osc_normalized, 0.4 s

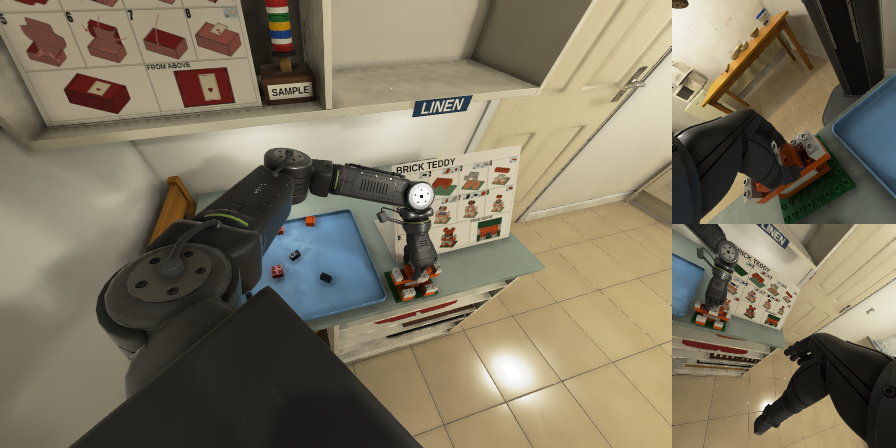R 351 -241 365, 0 0 -100, 92 39 0, 81, tips 13 -10 103, 18 89 104, 3 90 105, -11 90 102, -24 88 86. L 461 115 87, 0 0 -100, 54 84 0, 17, tips 12 -19 104, 12 -59 105, 6 -38 53, -8 -36 47, -18 -35 43. Base. Head 43 49. Camera 109 52 613, 48 45 -75, 68 -73 0

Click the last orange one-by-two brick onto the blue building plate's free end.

[0.002, -0.001, -0.001, 0.000, 0.000, 0.000, -1.00, 0.000, 0.000, 0.000, 0.000, 0.000, 0.000, 0.000, 0.000, 0.000, 0.000, 0.000, 0.000, 0.000, 0.000, 0.000, -0.001, -0.002, 0.076, 0.000, 0.000, 0.000, 0.36, -0.001, 0.046, 0.000, -0.001, -0.041, 0.001, 0.000, 0.001, 0.006, 0.000, 0.007, 0.008, -0.002, 0.007, 0.006, 0.000, 0.000, 0.000, 0.000, 0.000]
